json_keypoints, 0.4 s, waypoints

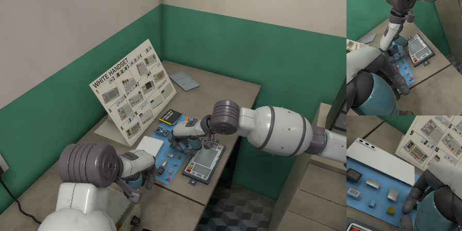R 657 -477 12, 6 -1 -100, 99 -8 7, 0, tips 24 45 134, 27 70 136, 9 54 86. L 641 -190 154, 0 0 -100, -2 100 0, 30, tips 21 -33 153, 30 -83 155, 6 -83 154. Base. Camera 368 145 786, 35 -66 -66, -88 -47 0
{"right": {"points": [649.0, -476.3, 131.5, 646.8, -476.1, 11.1, 666.7, -477.8, 12.4], "thumb": [23.9, 45.4, 133.7], "index": [27.3, 70.5, 136.1], "middle": [8.7, 53.6, 85.6]}, "left": {"points": [641.4, -189.4, 273.6, 640.7, -164.5, 153.6, 641.8, -214.7, 153.7], "thumb": [21.0, -32.6, 153.1], "index": [29.7, -83.2, 154.6], "middle": [6.0, -83.3, 154.0]}, "base": [0.0, 0.0, 0.000]}

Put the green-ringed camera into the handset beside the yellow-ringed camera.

{"right": {"points": [643.5, -470.6, 146.4, 639.3, -470.7, 26.0, 659.5, -472.4, 27.0], "thumb": [24.6, 50.2, 131.7], "index": [27.9, 66.7, 134.0], "middle": [8.8, 54.8, 81.2]}, "left": {"points": [642.1, -189.8, 273.7, 640.6, -164.5, 153.8, 642.2, -214.6, 153.7], "thumb": [21.0, -32.7, 152.6], "index": [29.7, -83.3, 154.2], "middle": [6.0, -83.5, 154.1]}, "base": [0.1, -0.3, 0.000]}
